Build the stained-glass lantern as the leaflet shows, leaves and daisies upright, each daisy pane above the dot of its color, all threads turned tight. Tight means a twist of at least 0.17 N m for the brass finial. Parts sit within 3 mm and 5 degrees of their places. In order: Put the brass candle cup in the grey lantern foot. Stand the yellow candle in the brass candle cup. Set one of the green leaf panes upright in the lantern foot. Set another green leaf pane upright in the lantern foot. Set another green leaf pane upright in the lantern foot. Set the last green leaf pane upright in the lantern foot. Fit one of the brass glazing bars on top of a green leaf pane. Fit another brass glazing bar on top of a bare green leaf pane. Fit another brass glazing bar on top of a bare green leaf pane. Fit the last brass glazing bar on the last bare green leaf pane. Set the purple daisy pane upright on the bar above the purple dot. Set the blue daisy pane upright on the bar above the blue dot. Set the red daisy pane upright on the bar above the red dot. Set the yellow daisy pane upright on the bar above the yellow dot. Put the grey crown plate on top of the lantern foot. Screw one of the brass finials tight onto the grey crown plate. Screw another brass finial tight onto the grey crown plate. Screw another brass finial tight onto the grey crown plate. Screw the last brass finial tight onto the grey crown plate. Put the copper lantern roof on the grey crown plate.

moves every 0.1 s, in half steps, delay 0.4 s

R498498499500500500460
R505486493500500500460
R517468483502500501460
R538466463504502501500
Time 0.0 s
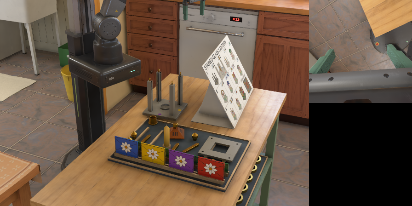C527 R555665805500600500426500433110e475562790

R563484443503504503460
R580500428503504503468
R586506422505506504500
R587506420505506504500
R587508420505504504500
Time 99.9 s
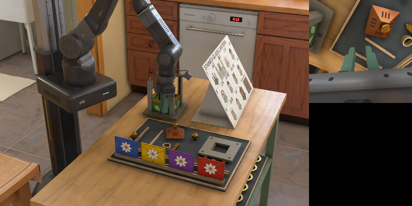C527 R515718650492600498531501405021e483582686

R512518404493448502500
R510520426493460502500
R506528457496476500500
R503536482498488499500
R501524496
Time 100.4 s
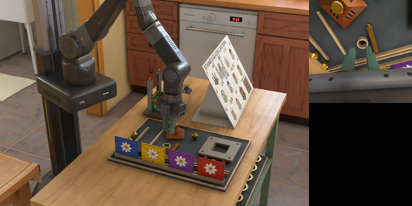C527 R518724618490599489579501439021e487594669

hold
hold
hold
R499518502
R497536501
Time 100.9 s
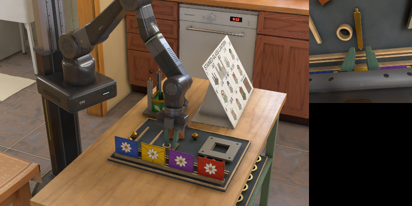C527 R520731607492599485590500456021e489602662

R497538501
R497528501500500500479
R499514502
hold
hold
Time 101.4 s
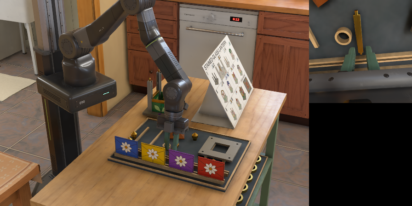C527 R520736607492599485590500456021e491604661

hold
hold
R497494501
R497468507500502500500
R496438520500508500500
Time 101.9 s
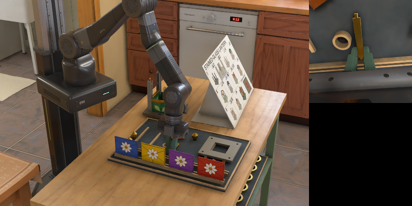C527 R520739607493599485590500456011e492607660

R496418548500518500500
R495412573500528500500
R494410586500534500500
R495410590500538500500
R495416595502540501500
R493422600502540501500
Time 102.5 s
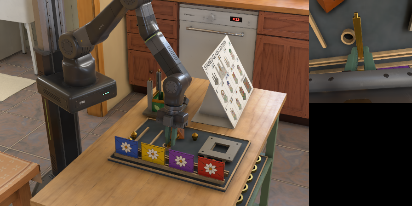C527 R519728612491599485587500450011e489598666

R492432609502544501500
R491440615500546500500
R492452619500548500500
R492462624502550501500
R493472626502552501500
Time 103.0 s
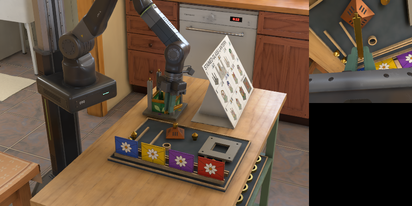C527 R518706636487598489565500424011e479580685

R493478628502552501500
R493484628503552499500
R493486628503552499500
R493488628502552501500
R492490624502550501500
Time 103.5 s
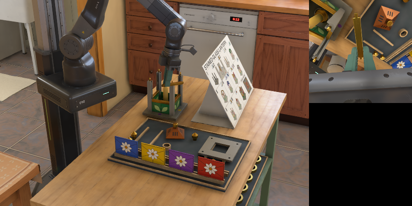C527 R517694668483598495525499403011e470570703

R495494606502544501500
R496500580503534499500
R498518549503520499500
R498532521500510500500
R500524506500504500500
